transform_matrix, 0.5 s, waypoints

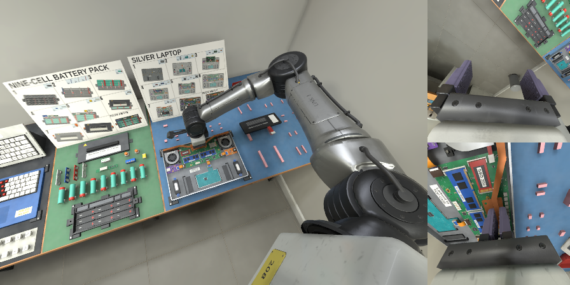R 484 -252 46, 0 1 -100, 87 -50 -1, 7. L 512 403 416, 0 0 -100, 0 -100 0, 94. Base. Head -48 62. Camera 203 -48 692, 31 -35 -88, -74 -67 0
right matrix: 0.495 0.869 -0.001 0.484 0.869 -0.495 0.014 -0.252 0.011 -0.007 -1.000 0.046; gripper: 0.007
left matrix: 1.000 0.000 0.000 0.512 0.000 -1.000 -0.001 0.403 0.000 0.001 -1.000 0.416; gripper: 0.094
base: 0.000 0.000 0.000
head: -0.838 1.081

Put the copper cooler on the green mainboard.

right matrix: 0.495 0.869 0.000 0.484 0.869 -0.495 0.013 -0.253 0.011 -0.007 -1.000 0.038; gripper: 0.006
left matrix: 1.000 0.001 0.000 0.512 0.001 -1.000 -0.001 0.403 0.000 0.001 -1.000 0.416
head: -0.837 1.081
